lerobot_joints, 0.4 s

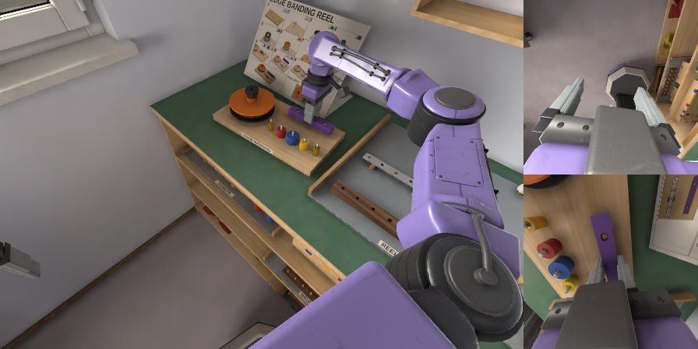R joints 96 60 78 61 -52 -103 14, 575 -506 866, 0 0 -100, 33 -94 0, 26. L joints 165 -12 -11 120 35 -58 -5, 428 277 950, 0 0 -100, 0 -100 0, 94. Torso joints 672. Base. Head -31 52. Camera 113 -38 1381, 52 -32 -79, -52 -85 0
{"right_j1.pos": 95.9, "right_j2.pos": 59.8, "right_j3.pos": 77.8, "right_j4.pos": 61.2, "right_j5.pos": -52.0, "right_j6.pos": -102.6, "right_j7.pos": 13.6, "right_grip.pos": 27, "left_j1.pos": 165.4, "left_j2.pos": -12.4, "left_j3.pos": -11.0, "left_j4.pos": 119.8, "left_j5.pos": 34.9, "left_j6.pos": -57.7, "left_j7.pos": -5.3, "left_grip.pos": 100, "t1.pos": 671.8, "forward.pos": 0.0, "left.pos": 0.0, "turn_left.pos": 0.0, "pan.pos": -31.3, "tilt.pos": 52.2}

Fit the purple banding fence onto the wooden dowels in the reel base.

{"right_j1.pos": 94.5, "right_j2.pos": 59.3, "right_j3.pos": 77.3, "right_j4.pos": 60.3, "right_j5.pos": -52.5, "right_j6.pos": -100.6, "right_j7.pos": 12.3, "right_grip.pos": 0, "left_j1.pos": 165.1, "left_j2.pos": -12.6, "left_j3.pos": -10.9, "left_j4.pos": 119.5, "left_j5.pos": 34.9, "left_j6.pos": -57.9, "left_j7.pos": -5.1, "left_grip.pos": 100, "t1.pos": 671.5, "forward.pos": 0.0, "left.pos": 0.0, "turn_left.pos": 0.0, "pan.pos": -31.5, "tilt.pos": 52.2}
